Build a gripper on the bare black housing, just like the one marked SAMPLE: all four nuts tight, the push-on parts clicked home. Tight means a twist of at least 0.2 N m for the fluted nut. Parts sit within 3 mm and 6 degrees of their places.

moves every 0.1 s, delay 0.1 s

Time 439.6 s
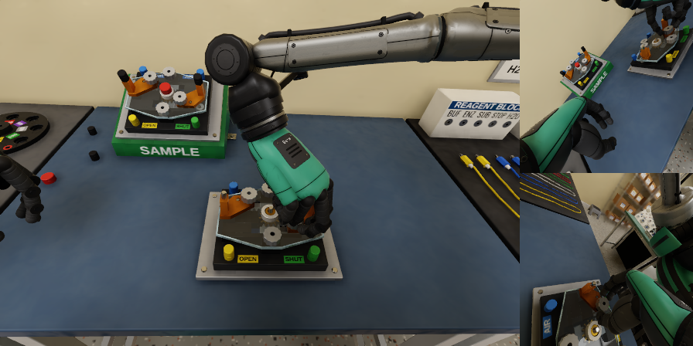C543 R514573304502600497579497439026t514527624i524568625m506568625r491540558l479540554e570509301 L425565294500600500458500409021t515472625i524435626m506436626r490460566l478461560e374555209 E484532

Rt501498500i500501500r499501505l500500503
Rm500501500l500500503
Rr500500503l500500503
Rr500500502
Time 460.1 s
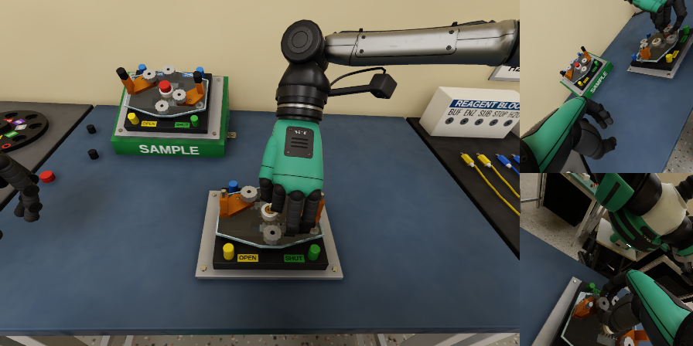C543 R514573304500600497489497401020t514530624i524565625m506564625r490542556l478542551e585509294 L425565294500600500458500409021t515472625i524435626m506436626r490460566l478461560e374554209 E484532

R500500499500470500500t500499500i500502500m500502500e477497510
R499500500500454500500t500499500i500503501m500503500 Le500497499
R499499500500444500500t500498500i500503500m500503500
R499499499500439500500i500501500e468495509
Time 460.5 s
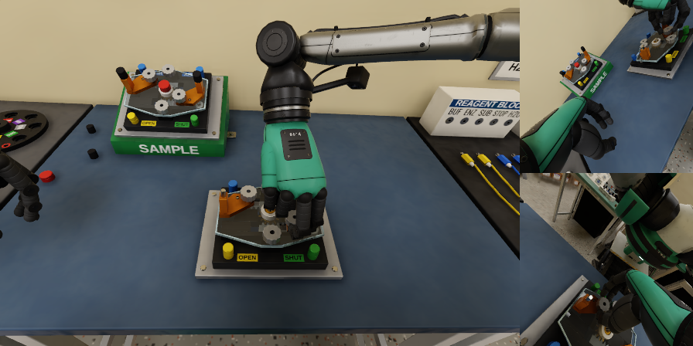C543 R514573304501600497526497404024t514527624i524567625m506566625r490541557l478542551e577508298 L425565294500600500457500409021t515472625i524435626m506436626r490460566l478461560e374554209 E484532

R500500498500437499500t500498500r500500503l501498502e473495506
R499499499500449499500i500501500m500501500l500499502
R499499500500473499500t501499500r500499507l500498505
Rt501499500l500499504
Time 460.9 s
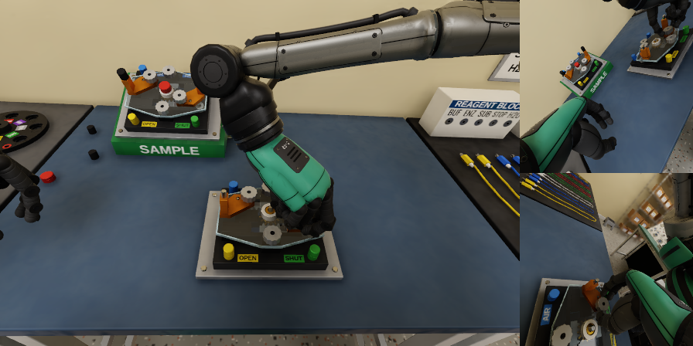C543 R514573304503600498588496453028t514525624i524568625m506569625r490541559l479540553e567507301 L425565294500600500458500409021t515472625i524435626m506436626r490460566l478461560e374554209 E484532

Rr500500504
Rr500500502l500500502
Rr500500502
R500499500l501500502
hold
